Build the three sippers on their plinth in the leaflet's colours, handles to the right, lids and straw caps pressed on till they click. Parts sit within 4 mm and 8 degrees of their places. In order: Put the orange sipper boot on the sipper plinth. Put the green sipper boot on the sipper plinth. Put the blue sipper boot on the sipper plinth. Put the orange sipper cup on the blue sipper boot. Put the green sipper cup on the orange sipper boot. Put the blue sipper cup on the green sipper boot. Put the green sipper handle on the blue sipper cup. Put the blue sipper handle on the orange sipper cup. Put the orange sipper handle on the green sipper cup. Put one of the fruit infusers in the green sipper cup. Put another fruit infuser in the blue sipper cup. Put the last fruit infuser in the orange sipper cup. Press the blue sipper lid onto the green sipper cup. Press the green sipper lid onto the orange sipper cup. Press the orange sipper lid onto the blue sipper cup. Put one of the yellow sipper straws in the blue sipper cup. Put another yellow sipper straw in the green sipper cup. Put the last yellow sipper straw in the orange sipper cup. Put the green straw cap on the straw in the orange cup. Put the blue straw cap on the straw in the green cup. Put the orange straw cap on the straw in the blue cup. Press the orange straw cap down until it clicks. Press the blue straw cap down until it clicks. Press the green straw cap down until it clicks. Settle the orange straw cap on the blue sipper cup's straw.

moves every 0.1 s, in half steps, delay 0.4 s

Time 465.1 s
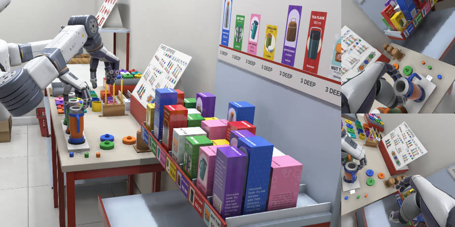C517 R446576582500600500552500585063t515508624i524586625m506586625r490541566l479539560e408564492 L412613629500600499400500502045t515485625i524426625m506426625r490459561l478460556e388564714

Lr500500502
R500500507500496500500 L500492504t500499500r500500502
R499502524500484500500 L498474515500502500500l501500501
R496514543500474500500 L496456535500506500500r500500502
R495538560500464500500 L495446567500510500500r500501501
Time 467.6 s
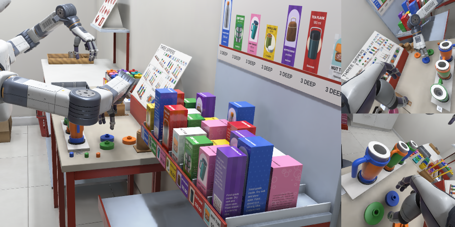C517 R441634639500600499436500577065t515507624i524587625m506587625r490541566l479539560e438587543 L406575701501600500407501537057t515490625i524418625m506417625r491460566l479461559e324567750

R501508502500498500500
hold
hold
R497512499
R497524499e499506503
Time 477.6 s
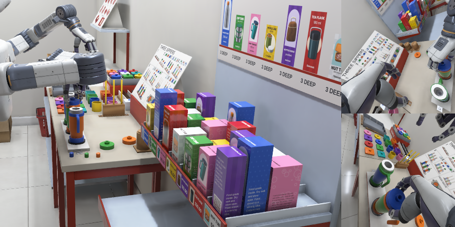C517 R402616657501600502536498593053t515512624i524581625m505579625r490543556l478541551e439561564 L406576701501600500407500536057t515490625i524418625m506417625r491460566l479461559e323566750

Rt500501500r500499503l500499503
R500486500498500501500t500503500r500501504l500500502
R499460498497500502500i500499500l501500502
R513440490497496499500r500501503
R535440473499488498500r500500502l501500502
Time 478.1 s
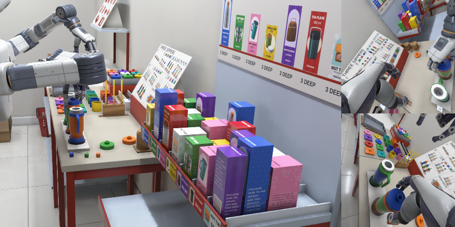C517 R402616657500600501536499593069t515504624i524589625m506588625r490541560l478539555e439561564 L406576701501600500407500536057t515490625i524418625m506417625r491460566l479461559e323566750

R563460454500478500500l500500502
R582488439501472502500m501500500r500499501
R593510430501470502500r500499501l500500501
R595520429500470500500
R596524431499470498500
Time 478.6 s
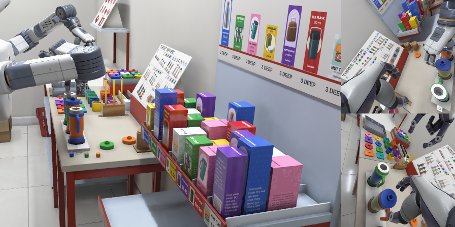C517 R407605653501600500529500596065t515507624i524587625m506587625r490541565l479539558e439556555 L406576701501600500407501536057t515490625i524418625m506417625r491460566l479461559e323566750

R593530433499468498500r500500501e479536421
R589544438500468500500
R578564444500468500500
R561586458500470500500
R539602471499470498500
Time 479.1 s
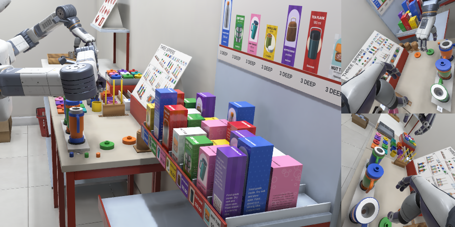C517 R430609636500600500505500600065t515507624i524587625m507587625r490540566l479539559e435567530 L406576701501600500407501536057t515490625i524418625m506417625r491460566l479461559e323566750

R519608486499470498500
R508602495499472498500e501548509
R503586501500478500500e502538515
R500568500500486500500
R498546501500492500500
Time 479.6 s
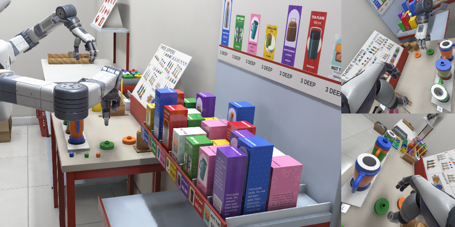C517 R443627627500600500482500598065t515507624i524587625m507587625r490540566l479539559e433577524 L406576701501600500407501536057t515490625i524418625m506417625r491460566l479461559e323566750

R500522500
hold
hold
hold
hold
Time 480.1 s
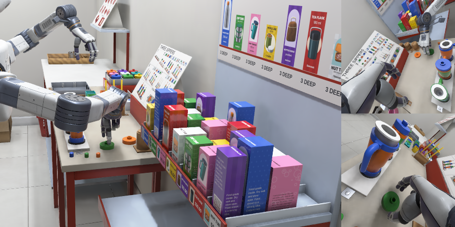C517 R443644627500600500468500595065t515507624i524587625m507587625r490540566l479539559e433587526 L406576701501600500407500536057t515490625i524418625m506417625r491460566l479461559e323566750

R498512501
R498524501
R498532501
R500528500
R500520500
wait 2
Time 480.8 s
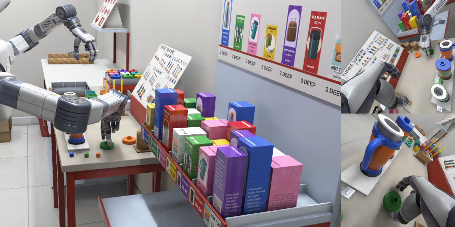C517 R443647627500600500468500595065t515507624i524587625m507587625r490540566l479539559e433588527 L406576701501600500407500536057t515490625i524418625m506417625r491460566l479461559e323566750

hold
Rt500506500i500495500m500495500
hold
Rt500506500i500495500m500495500
Rt500505500i500495500m500495500
Rt499500500i500499500m500495500
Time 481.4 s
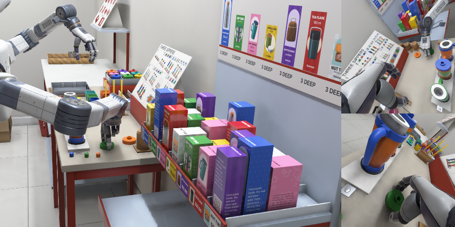C517 R443650627500600500468500595065t515507624i524587625m507587625r490540566l479539559e433590527 L406576701501600500407501536057t515490625i524418625m506417625r491460566l479461559e323566750

Rt500507500i500497500m500497500
Rt501523497i499490499m499491498r500500497l500501498
Rt503538491i499483498m499485496l501500497
R500496500500502500500t504540489i498480497m499482495r500500497l501500497
R500470500500508500500t504540488i498478496m500479494r500500497l501501498
R500440500500518500500i498477496r500500497l501500498
R500412500500528500500t503540488r500500497l500500498e500446481
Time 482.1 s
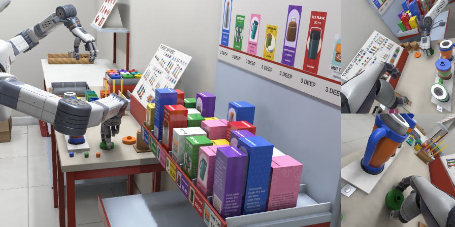C517 R443650627500600500468500595053t515513624i524581625m506581625r490541566l479539559e433590527 L406576701501600500407500536057t515490625i524418625m506417625r491460566l479461559e323566750

R496400500500536500500r500500497l500500498
R489396502500540500500
R479398501500540500500r500501497l500501498
R466402502500540500500
R451406505500540500500
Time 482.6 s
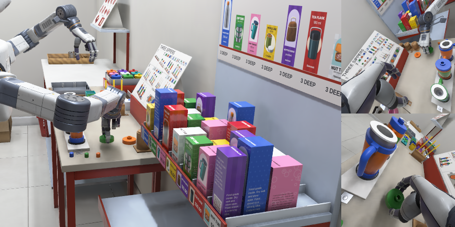C517 R443641627500600500478500598051t515515624i524580626m506580625r490540561l479539555e433585525 L406576701501600500407500536057t515490625i524418625m506417625r491460566l479461559e323566750

R438416506500540500500r499501499l500501499
R427424508500538500500e501442513
R420432507499538503500e503438524
R419438506499538503500r500501499
R423448505501536502500
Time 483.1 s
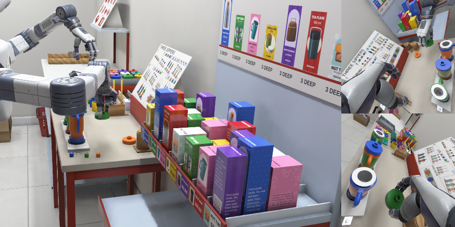C517 R435614627501600500515500599051t515514625i524580626m506580625r491541557l479541552e432569521 L406576701501600500407500536057t515490625i524418625m506417625r491460566l479461559e323566750

R432462505500530500500
R454488505500522500500
R474510504498514501500
R489516502
hold
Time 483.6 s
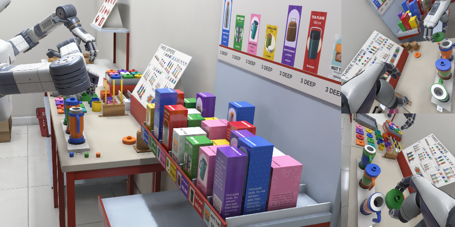C517 R417599629500600501544499590051t515514625i524580626m506580625r490543556l478541551e433555529 L406576701501600500407500536057t515490625i524418625m506417625r491460566l479461559e323566750

hold
R499502498500500500500
hold
hold
R501500502500488500500
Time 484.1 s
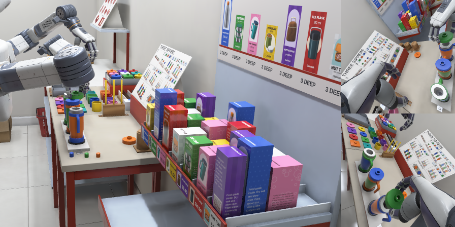C517 R412600630500600500552500586051t515514625i524580626m506580625r490543556l478541551e434554532 L406576701501600500407500536057t515490625i524418625m506417625r491460566l479461559e323566750

R501500502500474500500
R500500500500464500500
R500498500500464500500
R500498500501464502500
R500500500501464502500
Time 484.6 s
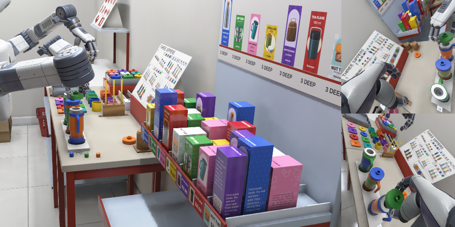C517 R412600630500600500548500588051t515514625i524580626m506580625r490543556l478541551e434555531 L406576701501600500407501536057t515490625i524418625m506417625r491460566l479461559e323566750

R502500499500464500500e496510486
R502500499500464500500
R500500500500464500500
R500500500500466500500
R500500500502476499500
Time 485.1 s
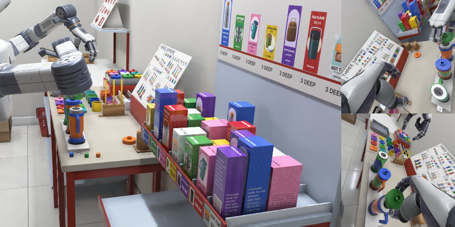C517 R412600629500600500522500598051t515514625i524580626m506580625r490543556l478541551e433559527 L406576701501600500407501536057t515490625i524418625m506417625r491460566l479461559e323566750

hold
R500500500
hold
hold
R498520489508500497500t504541487
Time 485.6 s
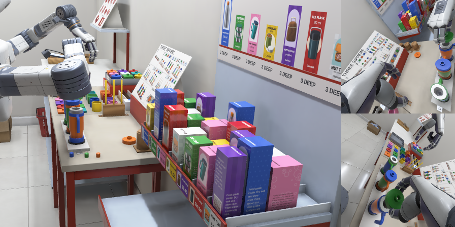C517 R412600629500600500494500600051t515514625i524580626m506580625r490543556l478541551e433562526 L406576701501600500407500536057t515490625i524418625m506417625r491460566l479461559e323566750

R497538480517500494500
R496546479524500490500
R498538485526500489500
R496532490524500490500
R497524495521500492500
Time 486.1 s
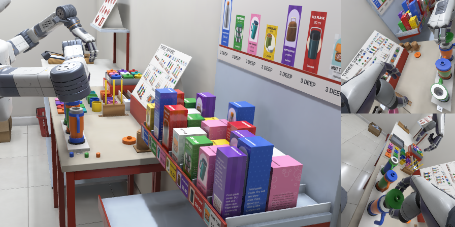C517 R412602629501600503494497600050t515514625i524580626m506580625r490543556l478541551e433563525 L406576701501600500407501536057t515490625i524418625m506417625r491460566l479461559e323566750

R496516498
R500510500
R502506503
R504502510
R503500512
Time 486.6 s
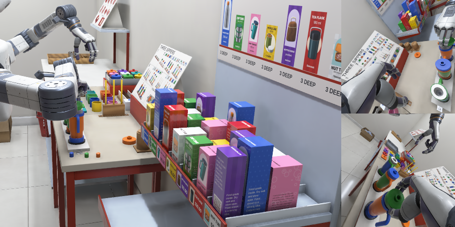C517 R411610626510597523493478597050t515515624i524580626m506580625r490543556l478541551e427574511 L406576701501600500407501536057t515490625i524418625m506417625r491460566l479461559e323566750

R505500511
R504502510490500504500
R503504508481500507500
R503506508474500511500
R504508507474500511500e521472541
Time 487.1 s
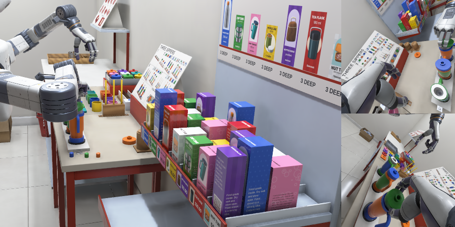C517 R412611628510597523492478597050t515515624i524580626m506580625r490543556l478541551e427575513 L406576701501600500407500536057t515490625i524418625m506417625r491460566l479461559e323566750

R503508505476500510500e518476541
R501506502481500507500
R500502500489500505500
R500500500
hold
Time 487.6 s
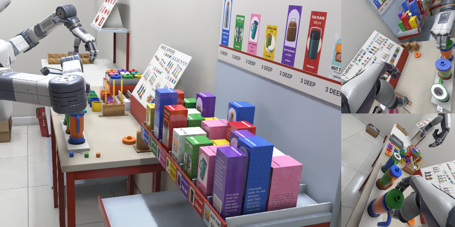C517 R412613629503600507493493600050t515515624i524580626m506580625r490543556l478541551e432571521 L406576701501600500407500536057t515490625i524418625m506417625r491460566l479461559e323566750

hold
R500506500
R500512500
R500518500
R500520500
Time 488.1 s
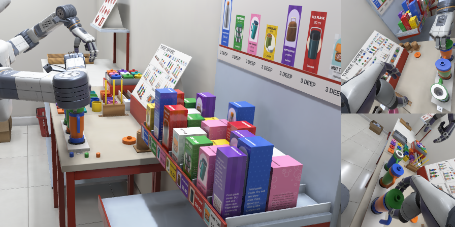C517 R412613629500600500493500600050t515515624i524580626m506580625r490543556l478541551e434569525 L406576701501600500407500536057t515490625i524418625m506417625r491460566l479461559e323566750

R499528498
R501534497
R501536497
R501534497
R501530497
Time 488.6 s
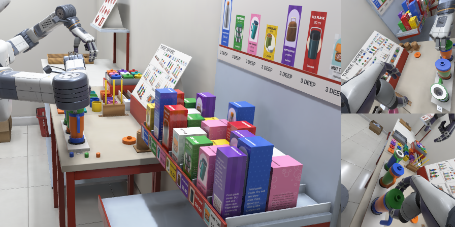C517 R412614629500600501494499600050t515515624i524580625m506580625r490543556l478541551e434570525 L406576700501600500407501536057t515490625i524418625m506417625r491460566l479461559e323566750

hold
R501524497
R501518497
R501514497
R500510496497500502500
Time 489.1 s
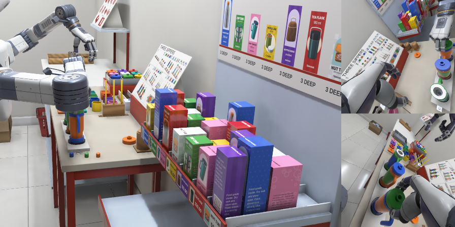C517 R412616630501600501494499600050t513514624i524579625m506579624r490543556l478541551e434571525 L405576700501600500407501536057t515490625i524418625m506417625r491460566l479461559e323566750

hold
R501510497
hold
hold
R500500500500500500500
hold
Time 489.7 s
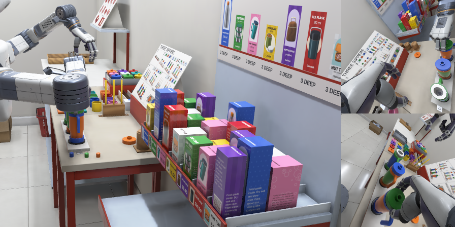C517 R412616629500600501494499600050t514514624i524579625m506579624r490543556l478541551e434571525 L406576701501600500407501536057t515490625i524418625m506417625r491460566l479461559e323566750

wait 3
Rt502530494i498485498m500487497
Rt501509499i499496499m500496499
Rt500499500i500501500m500501500
Rt500497500i500503500m500503500
Rt500495499i500505500m500505500r500500501
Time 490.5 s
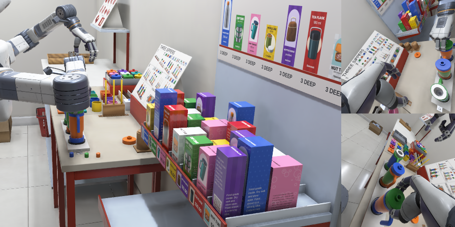C517 R412615629500600501494499600050t514514624i524580625m506579624r490543556l478541551e434571525 L406576701501600500407501536057t515490625i524418625m506417625r491460566l479461559e323566750

Rt501491500i500509500m500510501r500498503l501498503
Rt501494500i500505500m500507501r500498506l500498505
Rt501498500i499501500m500502500r500499504
R500494500t500502500m500498500 L498496504
R499472498498500501500r500500502l500500502 L489480521
R504452500497502499500i500499500 L479466539
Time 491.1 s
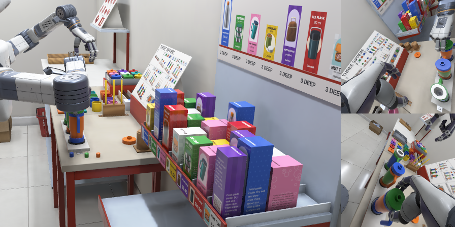C517 R412616629500600501494499600063t514507624i524586625m506585625r490542557l479541552e434571525 L406576701501600500407500536057t515490625i524418625m506417625r491460566l479461559e323566750

R529456508497504499500r500500502l501500502 L469474560
R556482517500508500500r500500502l501500502 L463496565
R579522521500512500500r500500502 L472522553499500503500
R590552524500514500500r500500502e507526515 L487534529
R595570524500514500500l500500501e508530516 L498526508
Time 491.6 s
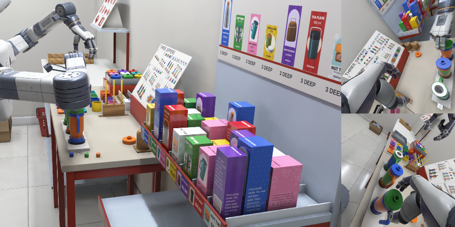C517 R413611629500600500494500600066t515506624i523587625m506587625r490541563l478539557e434569525 L404573704501600500407501536057t515490625i524418625m506417625r491460566l479461559e321566750

R595572524500512500500 L501512502
R591572526502512499500
R592570527502514499500
R592572527501514497500
R593570525499514498500e509532537
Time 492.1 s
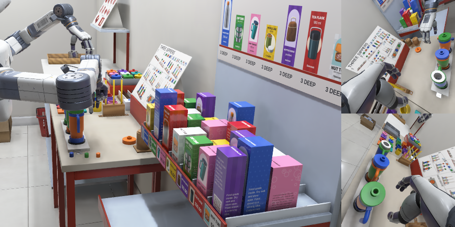C517 R430616634499600499503501600065t515506624i524587625m506587625r490541566l479539559e435572528 L399576714500600500407500536057t515490625i524418625m506417625r491460566l479461559e312569750

R585564523501512497500e508524535
R571554519502510499500
R552548515502508499500
R532538510502506499500
R515524505
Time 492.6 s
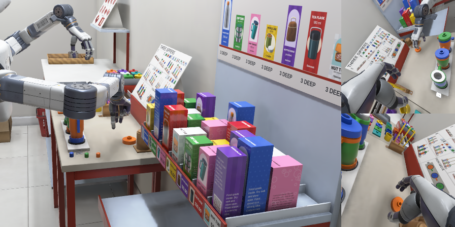C517 R453633640499600499514501599065t515506624i524587625m506587625r490541566l479539560e437581536 L399576714500600500407500536057t515490625i524418625m506417625r491460566l479461559e311569750

hold
hold
hold
R500512500
R498524501
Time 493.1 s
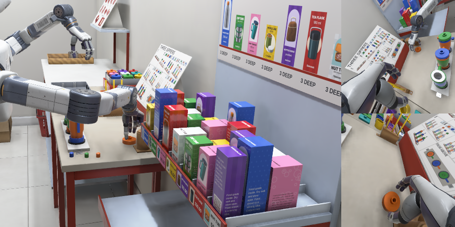C517 R464644644500600500520500598065t515506624i524587625m506587625r490541566l479539560e438586542 L399576714499600500407500536057t515490625i524418625m506417625r491460566l479461559e311569750

R498532501
R498528501
R500518500
hold
hold
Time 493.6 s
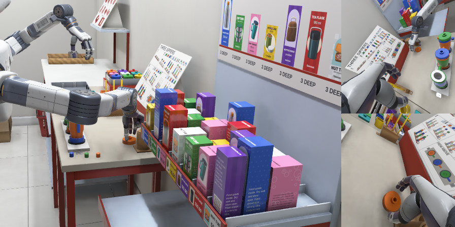C517 R464647644500600500520500598065t515506624i524587625m506587625r490541566l479539560e438588542 L399576714500600500407500536057t515490625i524418625m506417625r491460566l479461559e311569750

hold
Rt500506500i500495500m500495500
hold
Rt500505500i500495500m500495500
Rt500505500i500495500m500495500
Rt500499500i500495500m500495500
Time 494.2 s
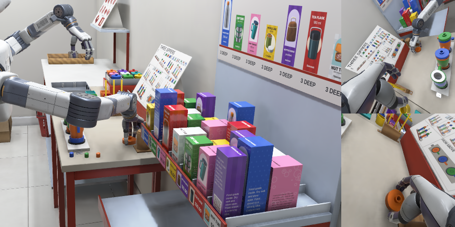C517 R464650644500600500520500598065t515506624i524587625m506587625r490541566l479539560e438589542 L399576714500600500407500536057t515490625i524418625m506417625r491460566l479461559e311569750

Rt500506500i500497500m500497500
Rt502523497i499491499m500491498r500500498l500500498
Rt503539491i499485497m500485495r500500497l501500497
R498486501500502500500t503541489i498481497m499482495
R495458503500506500500t503541488i498478496m499480494r500500497l501501497
R483428511500510500500r500500497
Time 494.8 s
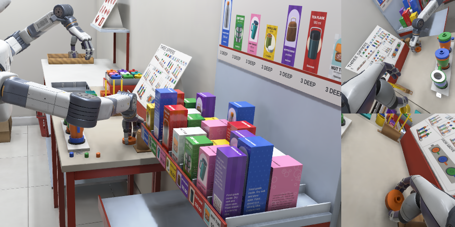C517 R464650644500600500520500598054t515510624i524580626m506579626r490541566l479539560e438589542 L399576714500600500407500536057t515490625i524418625m506417625r491460566l479461559e311569750

R467410518500514500500l500500498e507448503
R448410530500514500500r500500497l500500498e507444512
R433420540500516500500
R423434546498516501500r500501497l500501498
R416442550500516500500 L500500500
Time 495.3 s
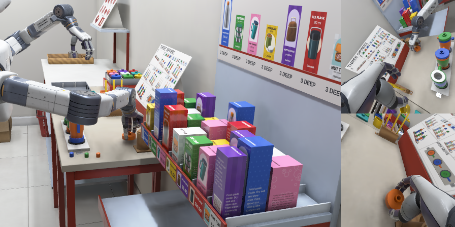C517 R462641645500600500524500597050t515514624i524580625m506579625r490541561l479540555e439583542 L399576714499600500407500536057t515490625i524418625m506417625r491460566l479461559e311569750

R414448551500516500500
R411450553500516500500r499501499l500501498
R411452553498516501500
R411452553498516501500e498460577
R412452552500516500500r500501499e492458582
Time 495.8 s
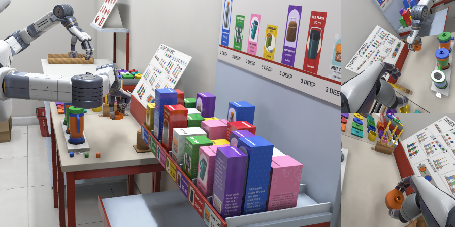C517 R445624655500600500537500593050t515514624i524580625m506579625r490541557l479541552e440573550 L399576714499600500407499536057t515490625i524418625m506417625r491460566l479461559e311569750

R410452552500516500500e487456586
R410454552500516500500e481456590
R410452552500518500500e474454594
R411452553500516500500e467454594
R412452552500516500500e460450591
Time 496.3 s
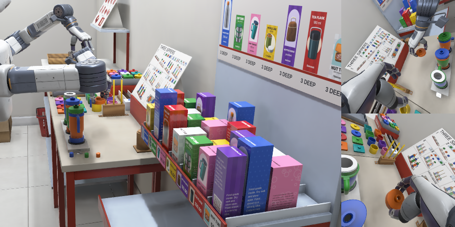C517 R426613666500600500548500588050t515514624i524580625m506579625r490542556l478542551e440566565 L399576714499600500407500536057t515490625i524418625m506417625r491460566l479461559e311569750

R419460548500514500500e451434580
R429468542500514500500e448432568
R446488531500510500500e452438548
R467508518500506500500e468464532
R485520510500504500500e483484518
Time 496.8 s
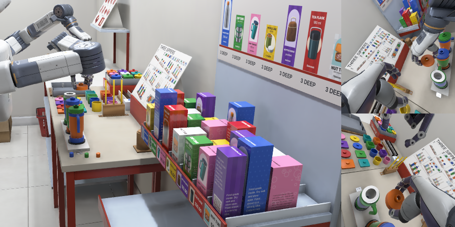C517 R402600680500600500561500579050t515514624i524580625m506579625r490543556l478542551e431551591 L399576714499600500407499536057t515490625i524418625m506417625r491460566l479461559e311569750

R497514502501502502500
hold
hold
hold
R493518507491500494500
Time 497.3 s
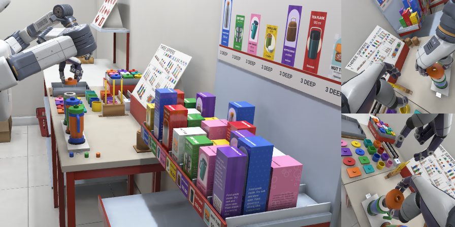C517 R392599686500600499566500575050t515514624i524580625m506579625r490543556l478542551e424543599 L399576714500600500407500536057t515490625i524418625m506417625r491460566l479461559e311569749

R487536513483500487500
R485546514476500484500
R490540511476500484500e471518551
R495530508480500487500e478528544
R498524504483500487500e480522536
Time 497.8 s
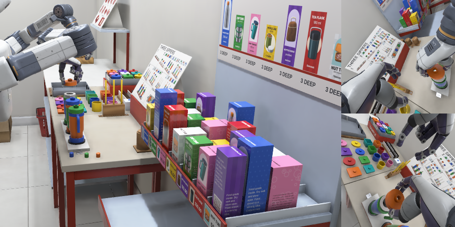C517 R392601686501600499566501575050t515514624i524580625m506579625r490543556l478542551e423543600 L399576714500600500407500536057t515490625i524418625m506417625r491460566l479461559e311569750

R499516503489500493500
R500510500
R502504496
R505502492
R508500490
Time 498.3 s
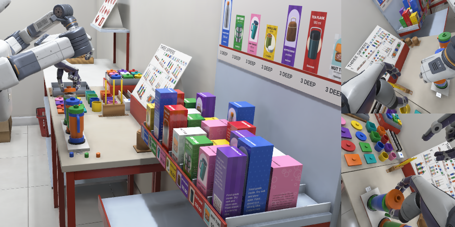C517 R390610687513597481567506574050t515514624i524580625m506579625r490543556l478542551e416547611 L399576714500600500407500536057t515490625i524418625m506417625r491460566l479461559e311569750

R508500490
R506502491510500505500
R505506492518500510500
R505506492524500516500
R503508493524500516500
